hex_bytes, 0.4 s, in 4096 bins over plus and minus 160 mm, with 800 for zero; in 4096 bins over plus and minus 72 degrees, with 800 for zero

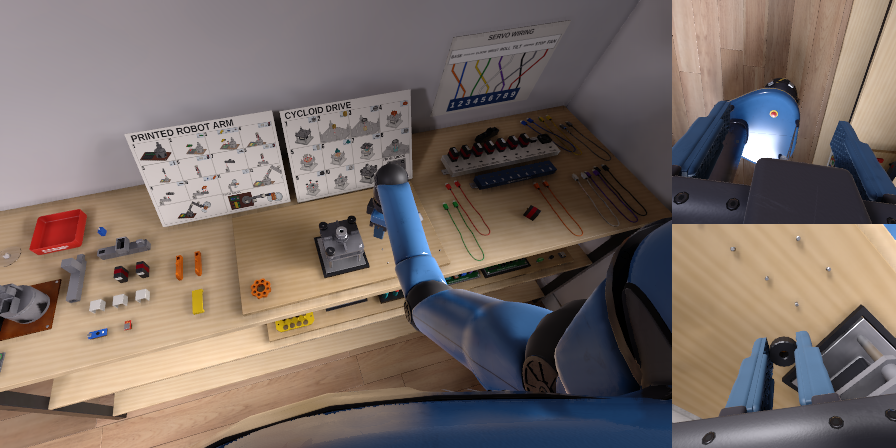R 130 815 510, 0 100 -1, -40 -1 -91, 23. L -548 745 -140, -1 100 0, -18 0 98, 94. Base. Head -15 57. Camera 1758, 0 84 55, 100 0 0

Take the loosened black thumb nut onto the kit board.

85B6E19C57FC7FDD16FEF800800800800800800000800800800800800
